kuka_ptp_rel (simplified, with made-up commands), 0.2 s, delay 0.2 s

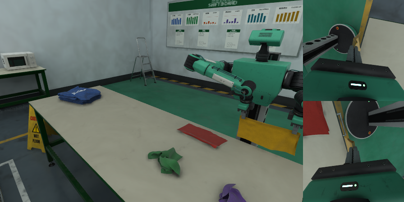R joints 105 12 -105 110 118 -73 0, 391 45 966, -29 0 -96, -96 1 29, 2. L joints 118 63 -122 127 110 -86 -33, 394 301 969, -28 1 -96, 96 -1 -28, 2. Torso joints 607. Base. Camera 1498 296 1459, -67 -64 -37, -69 72 0

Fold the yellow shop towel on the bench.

R: PTP_REL {A1 -1.58, A2 -0.57, A3 -1.32, A4 1.33, A5 -1.40, A6 2.06, A7 1.44}
R: GRIP(1.1)
L: PTP_REL {A1 -2.50, A2 0.82, A3 -0.72, A4 1.67, A5 -2.14, A6 1.25, A7 1.64}
L: GRIP(1.8)
